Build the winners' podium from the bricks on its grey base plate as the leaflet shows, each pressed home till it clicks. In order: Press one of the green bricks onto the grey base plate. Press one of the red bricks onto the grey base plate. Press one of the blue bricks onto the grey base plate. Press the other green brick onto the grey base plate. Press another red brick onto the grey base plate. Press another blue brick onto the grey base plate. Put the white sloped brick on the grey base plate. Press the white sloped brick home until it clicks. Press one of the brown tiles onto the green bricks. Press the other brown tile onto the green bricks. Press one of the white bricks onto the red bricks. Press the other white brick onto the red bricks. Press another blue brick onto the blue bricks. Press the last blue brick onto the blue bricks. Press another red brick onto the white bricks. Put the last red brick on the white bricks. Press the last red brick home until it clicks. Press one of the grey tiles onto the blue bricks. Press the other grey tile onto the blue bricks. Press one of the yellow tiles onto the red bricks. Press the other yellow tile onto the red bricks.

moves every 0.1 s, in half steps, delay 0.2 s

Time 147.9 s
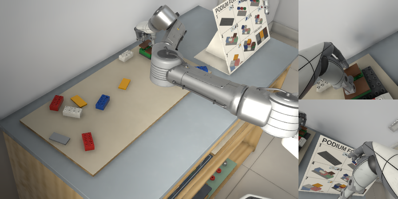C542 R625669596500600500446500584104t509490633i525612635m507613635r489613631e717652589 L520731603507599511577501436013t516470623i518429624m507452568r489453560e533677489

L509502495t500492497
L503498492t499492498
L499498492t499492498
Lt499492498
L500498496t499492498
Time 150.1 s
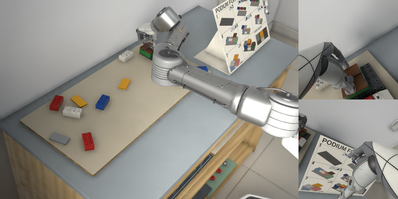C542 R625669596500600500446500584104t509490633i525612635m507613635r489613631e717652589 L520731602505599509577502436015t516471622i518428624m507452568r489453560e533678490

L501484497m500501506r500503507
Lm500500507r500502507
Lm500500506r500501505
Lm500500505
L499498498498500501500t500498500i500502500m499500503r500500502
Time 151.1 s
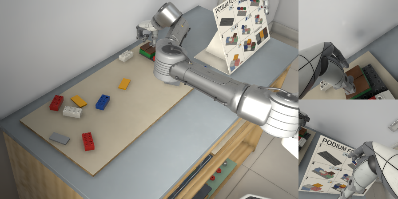C542 R625669596500600500446500584104t509490633i525612635m507613635r489613631e717652589 L520729602501600501577500436008t517467623i518432624m507453580r489457571e537675495

L499498496t501492497i501508496m500500498r500500498
L501504497t500499500i500501500m499500500r500500501
L501512497t500496499i500504499m500500499r500500499
L501520497t499502501i499498502m500500501r500500501
L501524497m500500501
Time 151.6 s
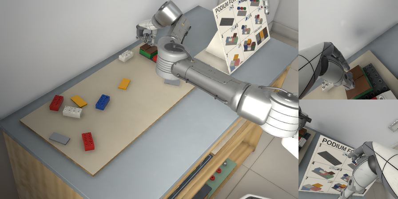C542 R625669596500600500446500584104t509490633i525612635m507613635r489613631e717652589 L519730602500600500577500436000t518461621i519437623m507453579r489457571e537676495

L501526497
L501536497t499502502
L501536497t499503502
Lt500499501i500500501m500500499r500500499
Lt500496500i500504500m500500497r500500497
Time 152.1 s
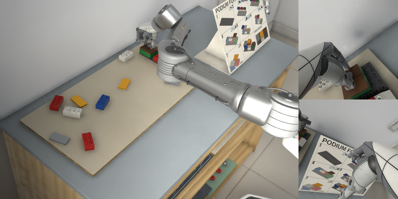C542 R625669595500600500446500584104t509490633i525612635m507613635r489613631e717652589 L519733602500600501577501436000t518461620i519438621m507453580r489456571e538678495

Lt500492498i501507498m500500496
L501524497t500490498i501508498r500500497
L501498497t500495500i500502500m500501500r500500499
L501470497t499504502i499493503m500500502r500500502e500476504
L501450497t498510503i498489504m500499504r500500504
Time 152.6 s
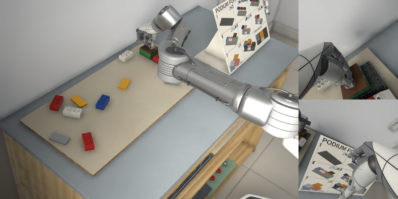C542 R625670596500600500446500584104t509490633i525612635m507613635r489613631e717653589 L519733602500600500577500436000t519456619i520444620m507454576r489456567e538678495

L502444495t498510503i498490503m500500502
L502464495m500499502
L500488496
hold
hold
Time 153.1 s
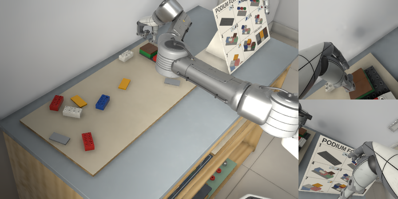C542 R625669596500600500446500584104t509490633i525612635m507613635r489613631e717652589 L519725602500600500577500436008t517466622i518432623m507453580r489456571e537672495

hold
Lt499503503i500497503m499500505
Lt497515510i499482511m499495524
Lt494531512i502467512m497471547
Lt493536507i507464507m498447547
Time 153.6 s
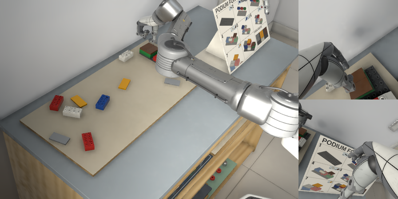C542 R625669596500600500446500584104t509490633i525612635m507613635r489613631e717652589 L519725602500600500577500436015t516471627i518426628m507453588r489456571e537672495

Lt495529501i508475501m500447529
Lm503466508
Li502497499m503481501
hold
L496496495t500498500i500499499m501504500
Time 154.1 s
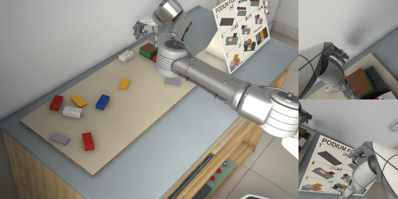C542 R625669596500600500446500584104t509490633i525612635m507613635r489613631e717652589 L519725602500600500577500436100t509509633i525390636m506395635r489456571e537672495

L479488484t501494501i500501500m500511500
L457480471500498500500t501491501i501504499m500511500
L434484456500496500500t502490500i501505499m500509500
L423494448t502490500m500509500
L430510452500498500500t501491500i500505499m500511500e476506466
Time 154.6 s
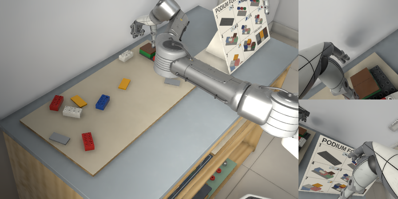C542 R625669596500600500446500584104t509490633i525612635m507613635r489613631e717652589 L511722597500600500578500437085t510500634i526398636m507401635r489456571e533671490

L443520462500498500500t501491500i500507500m500511500e484504476
L465528475t502490500i500510500m500511500e493512488
L484530487500498500500t502491500i500511500m500505500
L493518494t502490500i500510500m500505500
Lt500497500i500510500
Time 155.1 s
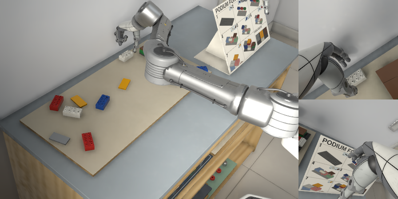C542 R625669596500600500446500584104t509490633i525612635m507613635r489613631e717652589 L498727589500600499579499438059t512487634i526408636m507416636r489456571e528673483

Lt500498500i500505500
Li500501500
Lt500494499i500502499m500504499r500500499
Lt500499500i500502500m500501500r500501500
Lt500498500i500502500m500501500r500501500
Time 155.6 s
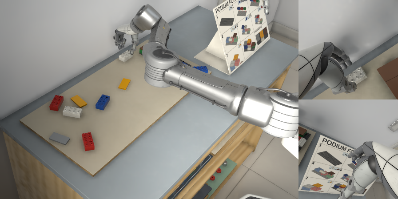C542 R625669596500600500446500584104t509490633i525612635m507613635r489613631e717652589 L497729589500600499579500439045t514480634i526418636m507420635r489456571e528674483

Lt500501500m500498500r500500501
hold
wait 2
L503516497502496499500
L503530497502492499500
L501528497
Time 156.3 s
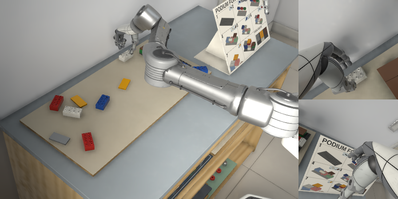C542 R625669596500600500446500584104t509490633i525612635m507613635r489613631e717652589 L497731588501600500580500440043t514479634i526420636m507420635r489457572e528674483

L502516499
hold
hold
hold
Lt500497500i500504500m500503500
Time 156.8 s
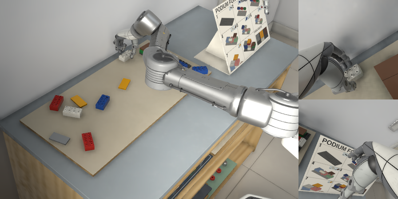C542 R625669596500600500446500584104t509490633i525612635m507613635r489613631e717652589 L497735589500600500581500441043t514479634i526420636m507420635r489457572e529677484

Lt501496500i500506500m500505500
Lt501496500
Lt501496500i500506500m500504500
Li500506500m500504500
Lt500497500i500506500m500504500
Lt500500501i500501499m500504500
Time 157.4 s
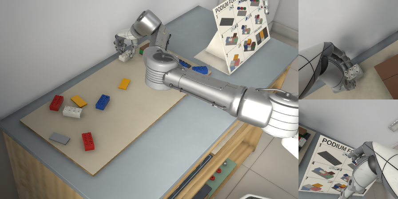C542 R625669596500600500446500584104t509490633i525612635m507613635r489613631e717652589 L497735589500600500581500441031t515474634i526428636m507426635r489457572e529677484

Lt500501500m500504500
Lm500505500
Lt501493499i499504500m500501500r500500499
Lt501486497i499507499m500503498r500500497
Lt502481496i499509498m499505497
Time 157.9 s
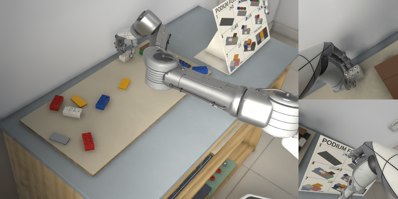C542 R625669596500600500446500584104t509490633i525612635m507613635r489613631e717652589 L497735589500600500581500441030t514476634i526429635m507430636r489457572e529677484

L503486497t501483496r500500497
L506462498t501484496m499507498r500500497
L525444499500502500500t501484496i499509498r500500497
L561440498500504500500t501484496r500500497
L590454500500506500500t501484496r500500497
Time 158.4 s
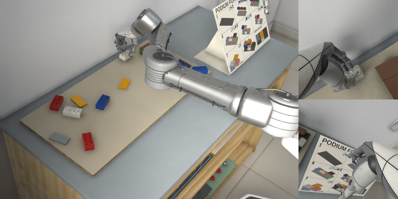C542 R624669596500600500446500584104t509490633i525612635m507613635r489613631e717652589 L500728589500600500581500441027t515473634i526431635m506430635r489457567e528674483

L610474501500506500500t501484496r500499497e505488507
L614492502499506498500t501484496r500499497e509494518
L603500501497506499500t501484496e513500518
L584510500497506499500t500493499i499504499m500504499r500499498e513508518
L562518500499504498500t499496499
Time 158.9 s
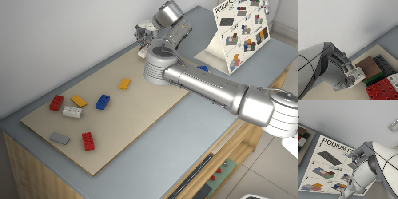C542 R625669596500600500446500584104t509490633i525612635m507613635r489613631e717652589 L524722589500600501578501437006t517459631i525439634m506436633r489456563e528671483

L538518498t498510504i501497502m501498502r500501510
L517506500t498508504i501498503m501500503
Lt499505503i501499502
Lt500497501i500504501m500504501r500500502
L501498497t501494500i500506500m500506500
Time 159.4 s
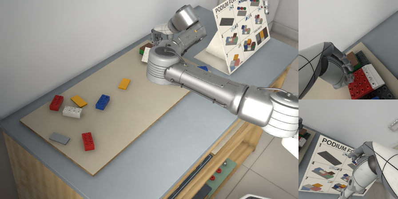C542 R625669596500600500446500584104t509490633i525612635m507613635r489613631e717652589 L535725589500600500577500436010t516464634i525438636m507437636r489457571e529673485

Lt501495500i500506499m500506499
Lt500499500i500501499m500500499
L495484493508494493500t499504500i500493500m500493500
L488466490520484484500t499508500i500488500m500489500
L476464481529478476500t498510500i500487500m500489500
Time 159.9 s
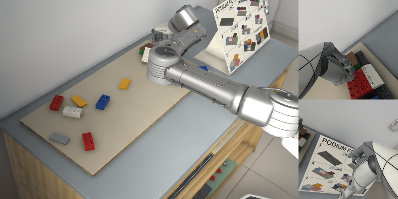C542 R625669596500600500446500584104t509490633i525612635m507613635r489613631e717652589 L535725589501600501577500436000t517459634i525444635m507442635r489457571e529673484

L467476474533478475500t498511500i500488500m500489500
L458486469536476476500t498511499i500488500m500489500
L458496467538474477500t498511499i500489500m500489500
L458504469538474477500t499508500e477544428
L459508471539476479500e483548427
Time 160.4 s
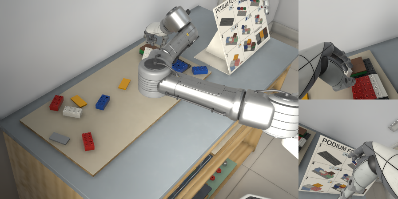C542 R625669596500600500446500584104t509490633i525612635m507613635r489613631e717652589 L528718585519593531588498453033t515474634i525424635m507424635r489457571e520679467

L464516473539478483500e491558437
L474526478534480487500
L489522487522486491500
L496510495
hold
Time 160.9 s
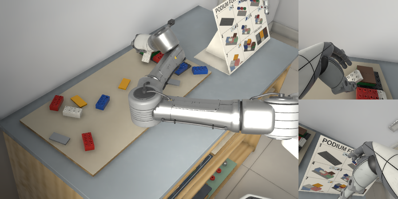C542 R624669596500600500446500584104t509490633i525612635m507613635r489613631e717652589 L518722580522573565596496472045t514480634i525419635m507419635r489457571e518692452

hold
hold
hold
L504518499506502504500
L504534499510502509500
L506536504507502508500
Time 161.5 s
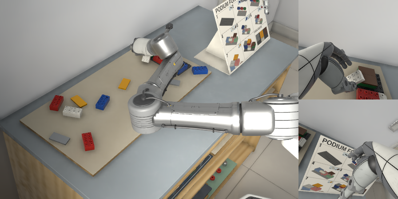C542 R624669596500600500446500584104t509490633i525612635m507613635r489613631e717652589 L518722580522572566596496472045t514480634i525419635m507419635r489457571e518695451

L508524514
L506516515
L506508511
L503502503
hold
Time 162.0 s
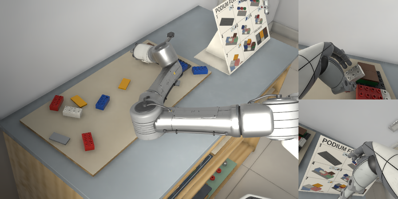C542 R624669596500600500446500584104t509490633i525612635m507613635r489613631e717652589 L519730582520570568596501471045t514480634i525419635m507419635r489457571e521701453

hold
hold
Lt501495500i500503500m500503500
Lt501493500i500504500m500504500
Li500504500m500504500
Lt501495500i500504500m500504500
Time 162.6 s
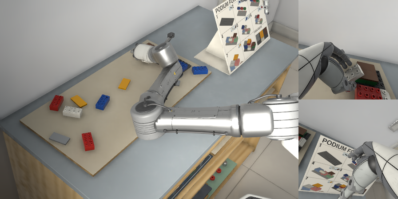C542 R624669596500600500446500584104t509490633i525612635m507613635r489613631e717652589 L520731583520570568596501471039t514476634i525421635m507421635r489457571e521701453

Lt501496500i500504500m500504500
Lt501496500i500504500m500504500
Lt501496500i500504500m500504500
Lt500500499i501500500m500499500
Lt500494498i500502499m500502499r500500499
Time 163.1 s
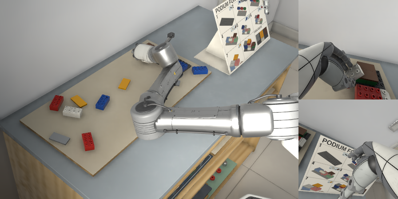C542 R624669596500600500446500584104t509490633i525612635m507613635r489613631e717652589 L520730583520570568596501471029t515471634i525426635m507426635r489457571e521701453

Lt501488497i499505499m500505498r500500497
Lt501484496i499508498m499507498
Lt501486496r500500497
L502488499t501486497i499508498m499507498r500500497
L502468499496502501500t500489497m500507498r500500497
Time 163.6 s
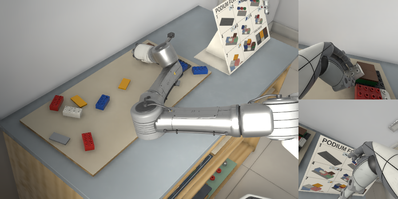C542 R624669596500600500446500584104t509490633i525612635m507613635r489613631e717652589 L519730583520570568596501471024t516467633i526428635m506427635r489457568e521701453

L508458503487506505500t499495499i499503499m500505498r500500497
L516462509473514508500t499497500i500503500m500505499r500499497
L524470512463520514500t499495499m500506498
L531480514460522517500t500494499i500502500m500503500r500499498
L534488517460520517500t500492498i500504499m500503500r500499498
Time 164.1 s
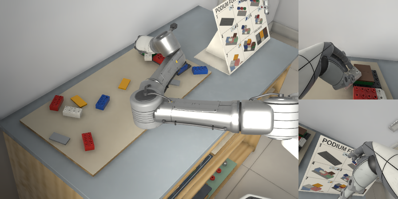C542 R624669596500600500446500584104t509490633i525612635m507613635r489613631e717652589 L523723584520585549592502460011t517461632i525433634m506434633r489456563e519689459

L529492515469516514500t499505502i500499501m500498502r500501508e515454556
L515494507484508508500t499504503i501500502m500501502
Lt499504503i500501502m500502502
Lt500498501i500504500m500504501
L501498497t501495500i500507500m500505500
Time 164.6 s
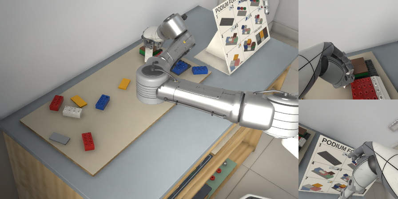C542 R625669596500600500446500584104t509490633i525612635m507613635r489613631e717652589 L528722586516594531587501451011t516462634i526434636m506435635r489457571e521680470

Lt501495500i500506500m500506500
Lt501495500i500506500m500506500
L499494498502498499500t499504500i500498500m500498500
L498480494506492498500t499509500i500493500m500492500
L495472491511484494500t498512500i500489500m500488500
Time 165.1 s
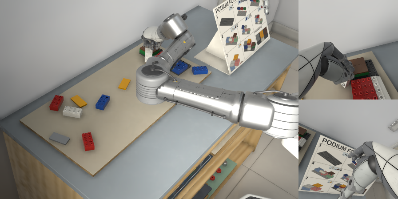C542 R625669596500600500446500584104t509490633i525612635m507613635r489613631e717652589 L528722586516593532588501452000t517456635i526442636m506442636r489457571e521680469

L491480486516476492500t498512500i500488500m500488500
L485494482521470492500t498511500i500488500m500489500
L485502482525468493500t498511500i500489500m500489500
L487504483525466493500t499508500i500492500
L487510483526466495500e505540490
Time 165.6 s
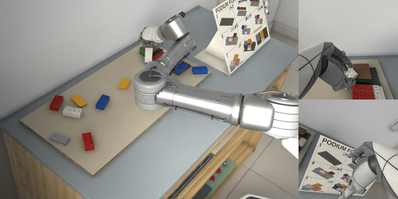C542 R624669596500600500446500584104t509490633i525612635m507613635r489613631e717652589 L524718583512584553597501476038t514476635i526422636m506422636r489457571e520685465

L492516486526466496500e508544493
L498522490525466499500e514550503
L502520493522472500500
L501512497513484499500
hold
